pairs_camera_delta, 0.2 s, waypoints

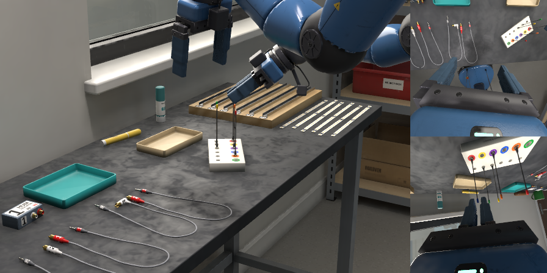R 69 -97 1606, -78 59 22, -1 34 -94, 13. L -9 -137 1267, -8 88 48, 71 -28 65, 94. Camera 582, 0 -94 -33

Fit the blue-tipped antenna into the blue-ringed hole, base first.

R: position x=+1 y=+11 z=+4 rotation rx=+0.1 ry=+0.1 rz=+0.0 | L: position x=+0 y=+0 z=+0
